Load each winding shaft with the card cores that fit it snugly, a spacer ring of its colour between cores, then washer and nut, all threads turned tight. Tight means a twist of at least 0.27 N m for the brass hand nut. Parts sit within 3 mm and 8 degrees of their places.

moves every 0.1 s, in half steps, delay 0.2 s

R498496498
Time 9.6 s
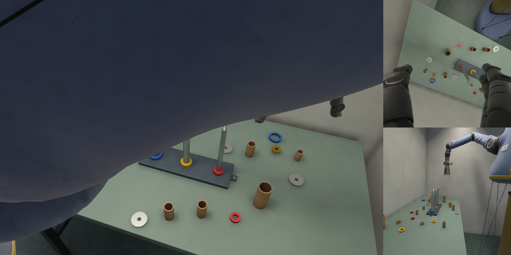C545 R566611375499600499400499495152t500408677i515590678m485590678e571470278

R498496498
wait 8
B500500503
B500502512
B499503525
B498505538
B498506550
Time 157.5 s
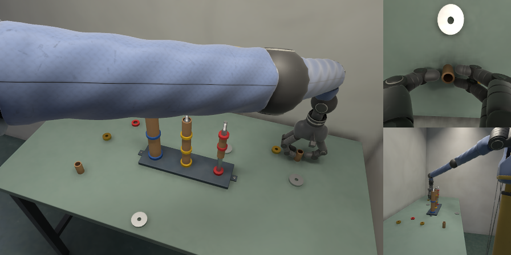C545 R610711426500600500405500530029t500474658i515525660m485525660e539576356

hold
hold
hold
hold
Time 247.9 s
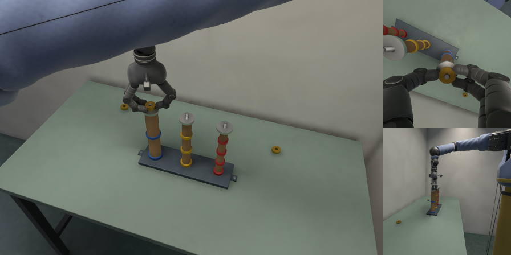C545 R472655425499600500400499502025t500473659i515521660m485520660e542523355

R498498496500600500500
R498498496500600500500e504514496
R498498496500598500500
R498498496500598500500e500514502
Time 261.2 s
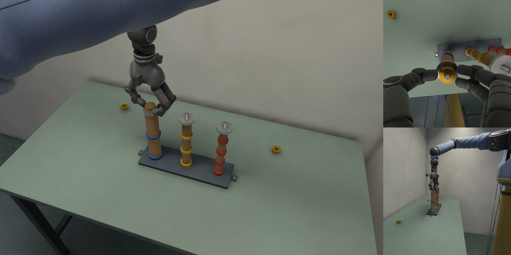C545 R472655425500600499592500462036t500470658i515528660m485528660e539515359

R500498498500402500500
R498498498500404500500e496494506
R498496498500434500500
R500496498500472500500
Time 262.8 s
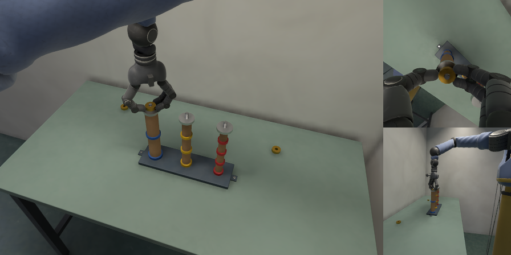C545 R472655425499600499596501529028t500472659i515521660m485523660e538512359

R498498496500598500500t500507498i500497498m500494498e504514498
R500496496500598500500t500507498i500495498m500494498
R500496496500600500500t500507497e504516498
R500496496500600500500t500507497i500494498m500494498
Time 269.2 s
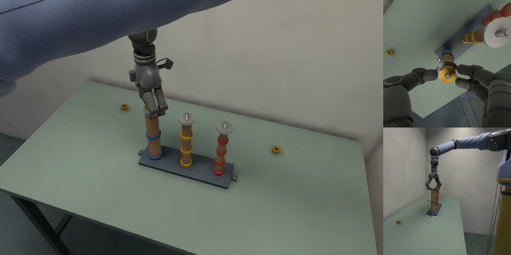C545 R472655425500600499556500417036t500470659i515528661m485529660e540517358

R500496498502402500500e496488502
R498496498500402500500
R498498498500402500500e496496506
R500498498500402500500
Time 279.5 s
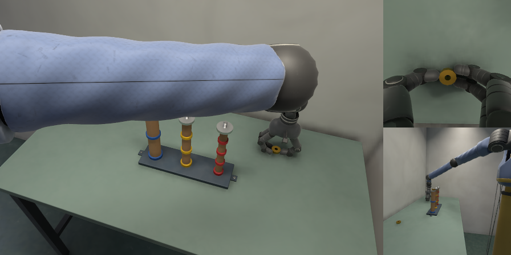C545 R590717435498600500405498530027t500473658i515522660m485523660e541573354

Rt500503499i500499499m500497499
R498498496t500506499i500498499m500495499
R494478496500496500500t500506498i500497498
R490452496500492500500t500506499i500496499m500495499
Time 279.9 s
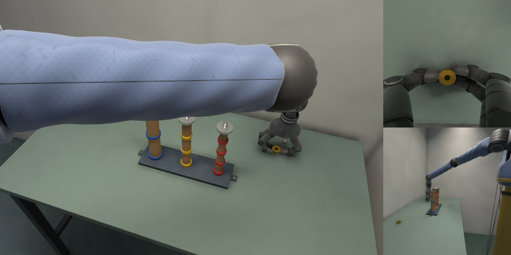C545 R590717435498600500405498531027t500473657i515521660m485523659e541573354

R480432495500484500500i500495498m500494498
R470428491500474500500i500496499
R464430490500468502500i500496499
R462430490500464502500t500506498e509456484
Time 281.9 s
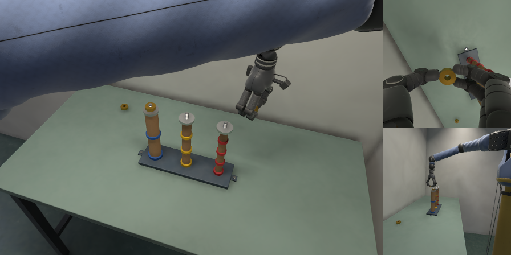C545 R555657427499600499439499421025t500474658i515520660m485522660e549522329

R458468492500460502500t500505498m500495498
R458470492500460500500
R456474492500460500500m500494498e494484508
R456478492500460500500e496492508
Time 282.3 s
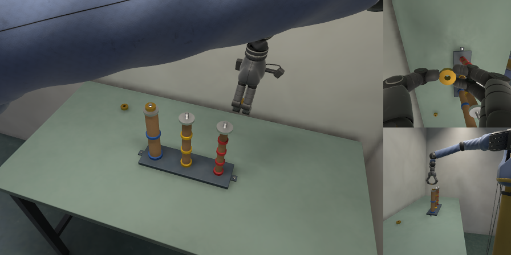C545 R547650426499600499463499407025t500474658i515520660m485522660e548516327

R458484492498460500500
R458486492500462500500
R456488492500462500500
R458490490500460500500
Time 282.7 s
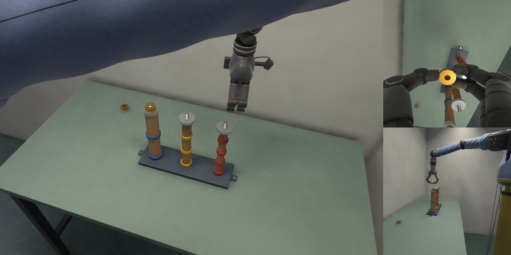C545 R538646424500600499491499400025t500474658i515520660m485522660e547511326

R458492490500460500500e497494512
R458496492500460502500e498500510
R458498492500462502500e497498514
R458500492500462500500e495496518
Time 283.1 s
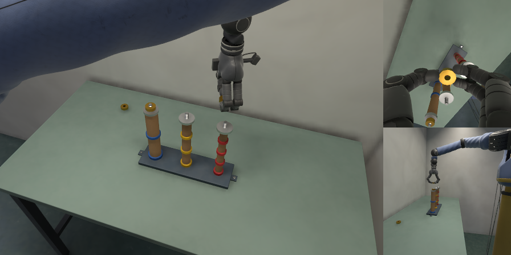C545 R530645422500600499520499402025t500474658i515520660m485522660e546507326

R456500490500460500500e495494518
R458502492500460500500e497498518
R458502492500460500500e497498518
R458502490500460500500e497500518
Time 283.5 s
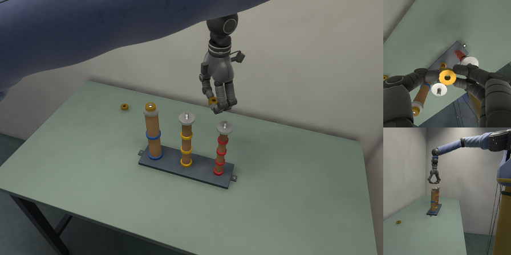C545 R521645420500600499547499412025t500474658i515520660m485522660e545506327

R458500490500460500500e497498516
R456500492500462502500e495498520
R456502492500462502500e495500522
R458502490500460500500e495502522
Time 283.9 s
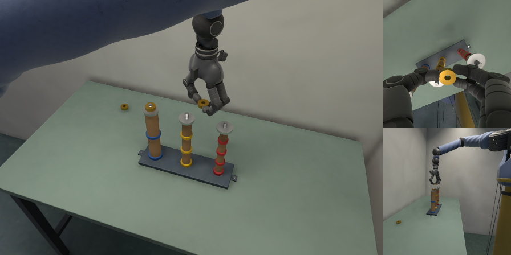C545 R513646419500600499570499429025t500474658i515520660m485522660e545504329

R458502490500464500500e497500518
R458502490500474500500e497506520
R466500493500486500500i500497499m500495498
R480500497500494500500t500504498i500498499m500496498
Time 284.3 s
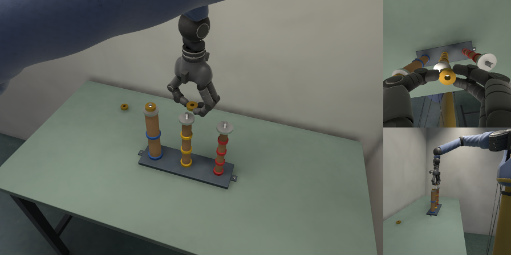C545 R505647417500600499586499450025t500474658i515520660m485522660e544503332

R494498498
hold
hold
R498506500498500502500
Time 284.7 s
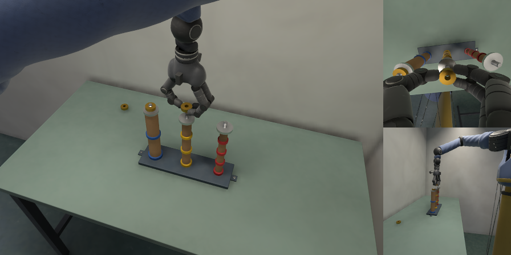C545 R501648416500600499588499453025t500474658i515521660m485523660e544503334

R498516500494500502500
R498522500
R498522500
R498522498
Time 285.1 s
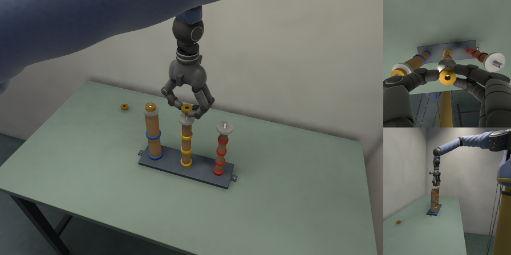C545 R501650416499600497588499453025t500474658i515521660m485523660e543504335

R498520498
R498512498
hold
hold
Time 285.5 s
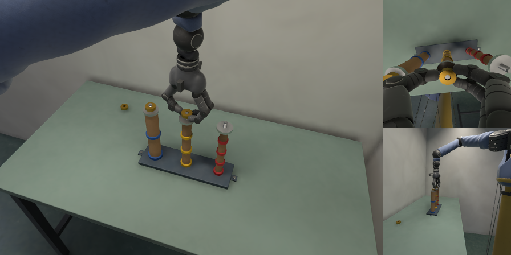C545 R502655416499600497588499453025t500474658i515521660m485523660e543506338

R498500496504516500500t500506498i500496499m500494498e506514492
R498500494506536500500t500507497i500495498m500493497
R498498494504564498500e509520486
R496498494502588498500
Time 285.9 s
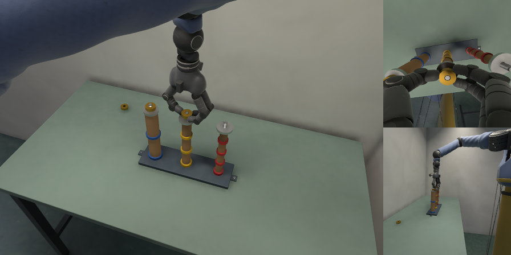C545 R502655416499600498585500447025t500474658i515520660m485522660e544506338

R496500496500600500500i500496499e510528494
R496498496500604500500
R494498496500604500500e510530494
R494500496500604500500
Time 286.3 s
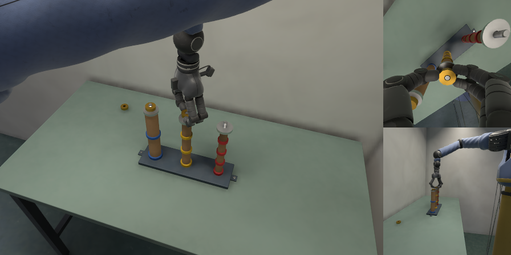C545 R502655416499600499539500408024t500474658i515520660m485522659e545510334

R494500496500604500500e508532496
R494498498500604498500
R494500498500602498500e506528500
R494500498500604500500
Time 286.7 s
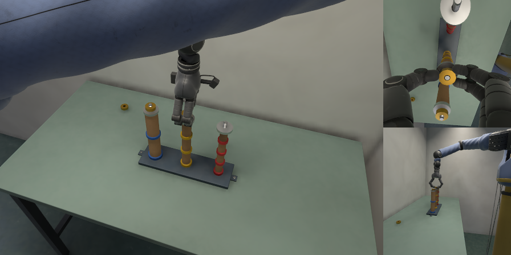C545 R502655416499600500466499406024t500474658i515519660m485522659e547515332

R494500500500604500500e508532496
R494500500500604500500
R494500502500602500500e504530502
R494500502500604500500
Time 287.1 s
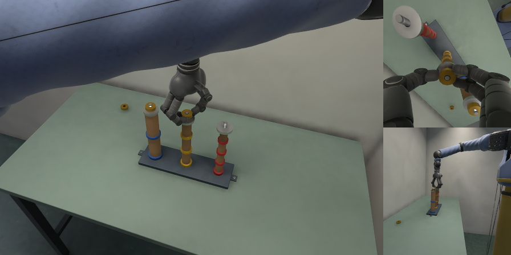C545 R502655416499600500412499453024t500474658i515519660m485522659e548519330

R496500502500604500500e502528504
R496500502500604500500e502528504
R496500502498604500500e504530502
R498500502498604500500
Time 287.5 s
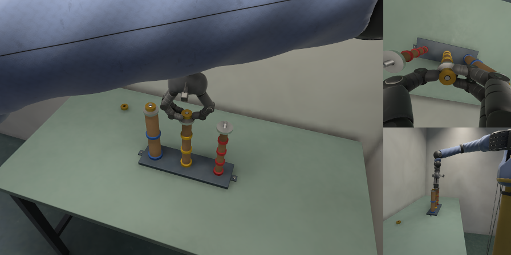C545 R502655415499600500403499524024t500474658i515520660m485522659e549524328

R498500502500602500500e502526502
R498500502500604498500
R500500502500604500500e502528502
R500500500498604500500
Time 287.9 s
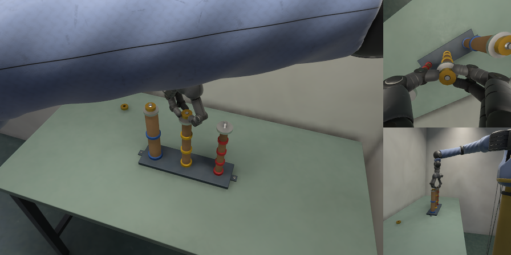C545 R501655416499600500444500583024t500474658i515520660m485522659e550529327

R500500500500604500500e502528500
R502500500500604500500
R502500498500604500500e502524498
R502500498500604500500e502526498
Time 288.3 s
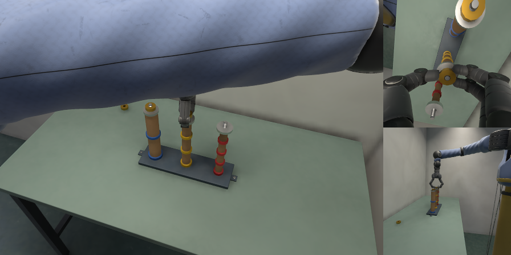C545 R501655416500600500514500599024t500474658i515520660m485522659e551533326

R502500498500578500500
R502500496500538500500
hold
R502500496498502500500
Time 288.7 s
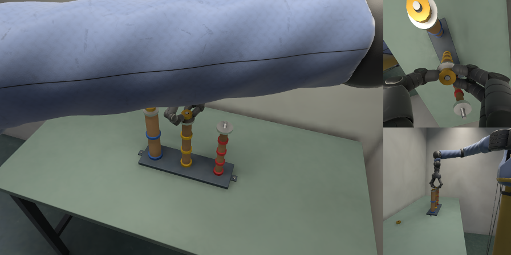C545 R501655416500600500569500573024t500474658i515520660m485522659e551537325

hold
Rm500494499
R502498496t500503499i500498499m500497499
R502494496500498500500t500499500i500500501m500499500e498486504
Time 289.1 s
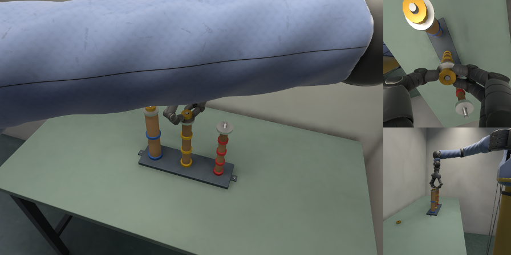C545 R501655416500600499570501571024t500474658i515520660m485522659e551537326

R500494496500494500500t500498500i500502500m500501500e498474506
R500494496500492500500t500498500i500503500m500503500e496468508
R500494498500486500500t500497500i500504500m500504500e496462510
R500496498500478500500t500497500i500504500m500504500e493452516
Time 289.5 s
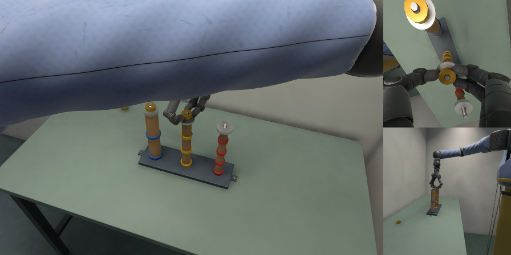C545 R501655416500600499568501573028t500472658i515521660m485523660e551534326

R498496498500454500500t500497500
R498498498500424500500t500499500i500504500
R498496502502406502500t500501500
R498498500500400500500m500501500
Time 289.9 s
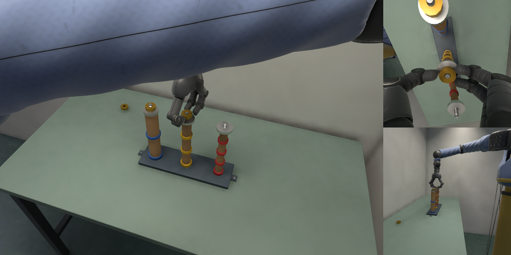C545 R501655416500600499548501588035t500469658i515525660m485527660e549525329

R498498500500400500500e495482514
R496498500500398500500i500501500
R498498498500400500500e495482512
R498496498500400500500
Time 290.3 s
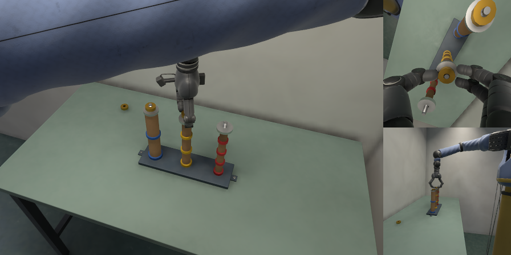C545 R501655416500600499479501598036t500470658i515528660m485528660e548520331

R498496500500400500500e495482512
R498496498500398500500
R496498500500400500500e496486510
R498498500500400500500
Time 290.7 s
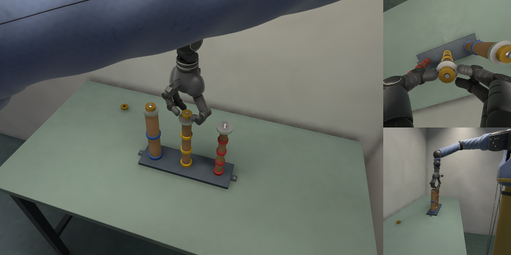C545 R502654416500600499419500559036t500470658i515528660m485528660e547515332

R498498500500400500500e495484512
R498498498500400500500
R498498498500400500500e493484514
R498496498500398500500
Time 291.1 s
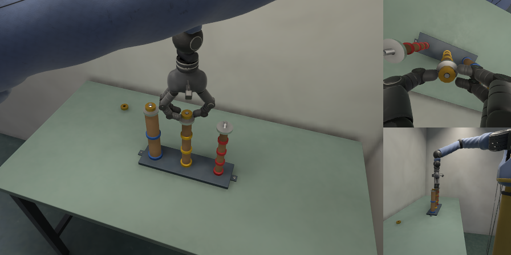C545 R501655416500600499400500491036t500470658i515528660m485528660e545510334

R498496498500398500500e493484514
R498496500500400500500
R496498500500400500500
R498498500500400500500e491484516
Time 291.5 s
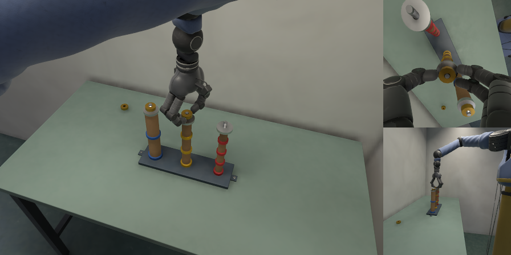C545 R501655416500600499432499426036t500470658i515528660m485528660e544506336

R498498498502400500500
R498496498500400500500e493484512
R498496498500400500500
R498498500500398500500e489484521
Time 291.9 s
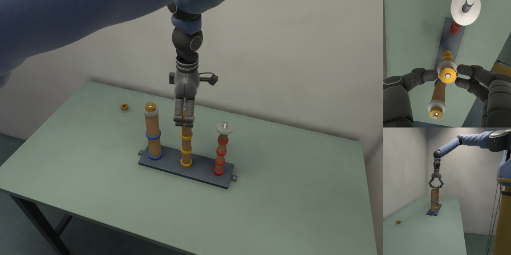C545 R501655416500600499497499400036t500470658i515528660m485528660e542501339

R498498500500398500500
R498496500500400500500e489484519
R498496498500400500500
R498498498500400500500e489486519
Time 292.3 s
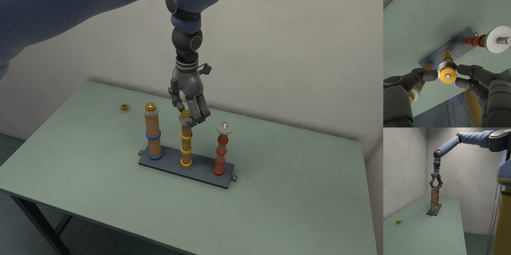C545 R501655416500600499565499424036t500470658i515528660m485528660e539496342

R498498498500400500500
R498496500500400502500e489486517
R498496498500402500500
R498498500500432500500
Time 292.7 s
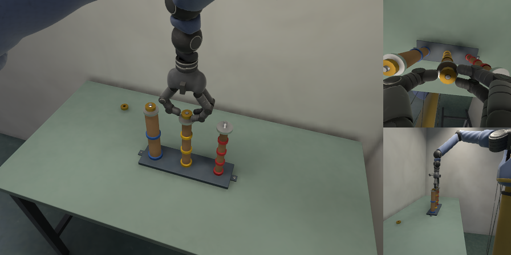C545 R501655416500600499599500486036t500470658i515528660m485528660e536492345

R498498498500470500500
hold
hold
R500498496502502500500t500503501i500497500m500498500
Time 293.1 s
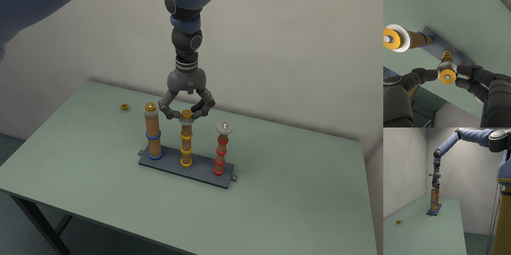C545 R501655416500600499597500525036t500470658i515528660m485528660e534488347

R500500494502504500500t500505501i500495500m500495500
R500500496500508500500i500495500
R500498498500510500500t500499500i500495500m500495500
R500498500500516500500i500495500m500495500e506514502
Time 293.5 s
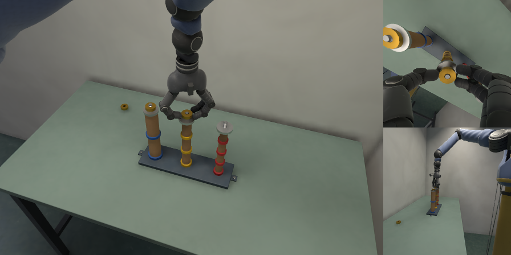C545 R501655416500600500597500523030t500473659i515525660m485525660e534488346

R500498498500526500500i500500499m500495500
R498498498500554500500m500495500
R496498498500582500500t500502499i500498499m500500499e514526493
R496498500500598500500t500506498i500495499m500498498
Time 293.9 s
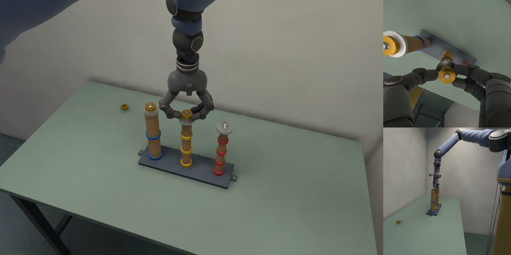C545 R502655415500600500600500508028t500471659i515522660m485520660e535489346

R498498500500602500500t500508497i500493498m500496497e516530491
R498498498500602500500t500508497m500494497
R498498498500602500500t500508497i500494498m500493498e514530491
R498498498500600500500i500494498
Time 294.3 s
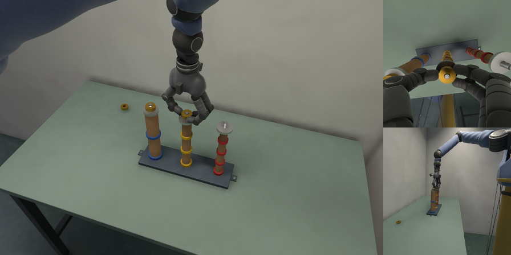C545 R501655416499600500582500442026t500473658i515521660m485521660e538494343

R500498498500600500500m500494498e514530491
R500498498500602500500
R500498498500602500500e512530493
R500498498500602500500
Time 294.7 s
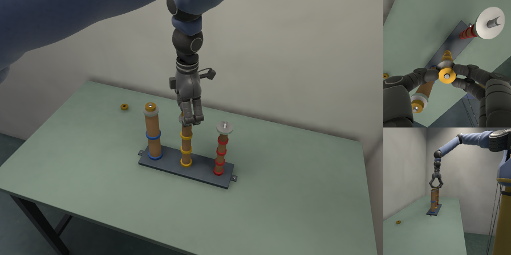C545 R501655416499600500523500403025t500473659i515521660m485520660e540498340

R500498498500602500500e512526491
R500498496500602500500
R500498496500600502500e510530494
R500498496500600502500
